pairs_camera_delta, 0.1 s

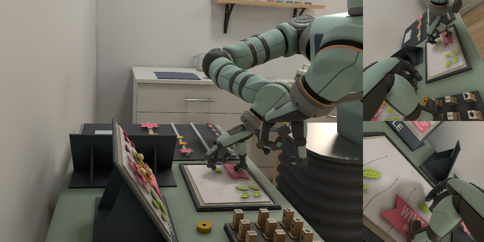R 100 116 897, -12 96 24, -98 -7 -19, 27, tips 13 13 90, 13 67 92, 5 37 62. L 158 64 633, -6 96 26, 61 24 -76, 25, tips 13 -13 91, 13 -65 92, 6 -36 63. Base. Camera 1152, 5 -96 -26

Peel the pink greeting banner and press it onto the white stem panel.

R: position x=-2 y=-12 z=+0 rotation rx=+0.1 ry=-0.5 rz=-0.2 grip=+12 thumb thumb_x=+1 thumb_y=-11 thumb_z=+6 index index_x=+0 index_y=+7 index_z=+5 middle middle_x=+0 middle_y=+0 middle_z=+0 | L: position x=-1 y=+0 z=+0 grip=+1 thumb thumb_x=+0 thumb_y=+0 thumb_z=+0 index index_x=+0 index_y=+0 index_z=+0 middle middle_x=+0 middle_y=+0 middle_z=+0 | base forward=+0 left=+0 turn_left=+0.0
